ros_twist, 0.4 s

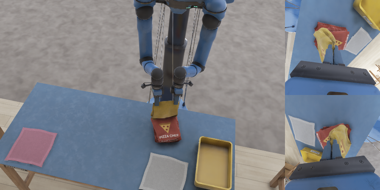R 484 -35 251, 28 8 -96, -91 -30 -29, 7. L 444 86 251, 30 2 -95, 91 30 29, 7. Base. Camera 1615 104 1691, -63 -13 -77, -22 98 1

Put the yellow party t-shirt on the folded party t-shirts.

right_twist: {linear: {x: 0.031, y: 0.014, z: -0.022}, angular: {x: -0.03, y: 0.09, z: 0.01}}
right_gripper: {position: 0.005}
left_twist: {linear: {x: 0.032, y: 0.014, z: -0.022}, angular: {x: -0.01, y: 0.08, z: 0.02}}
left_gripper: {position: 0.005}
cmd_vel: {linear: {x: 0.000, y: 0.000}, angular: {z: 0.000}}
